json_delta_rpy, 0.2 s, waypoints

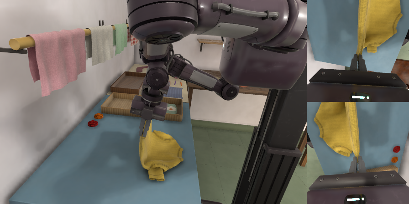R 393 -94 178, 17 1 -99, 98 5 17, 4. L 381 143 178, 17 1 -99, -98 -5 -17, 3. Base. Camera 275 707 547, 12 -91 -40, -99 -16 6

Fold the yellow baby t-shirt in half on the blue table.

{"right": {"position": {"x": 31.3, "y": 1.4, "z": -28.0}, "rotation": {"roll": 0.0, "pitch": -0.6, "yaw": 0.0}, "grip": 0.05}, "left": {"position": {"x": 31.5, "y": 1.5, "z": -28.3}, "rotation": {"roll": 0.0, "pitch": -0.5, "yaw": 0.0}, "grip": 0.00}, "base": {"forward": -0.7, "left": 0.0, "turn_left": 0.0}}
